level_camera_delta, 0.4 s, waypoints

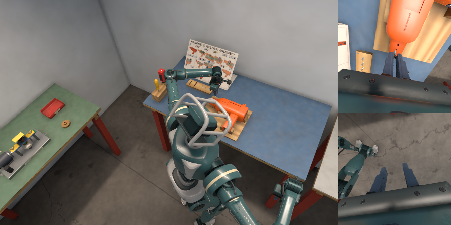R 421 1314 364, 0 100 0, 85 0 -53, 38. L 177 1315 1124, 0 100 0, -52 0 -85, 8. Base. Camera 1471, -10 80 60, 99 12 0

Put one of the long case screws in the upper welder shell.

R500500500 L504512493500504500492 B500500500
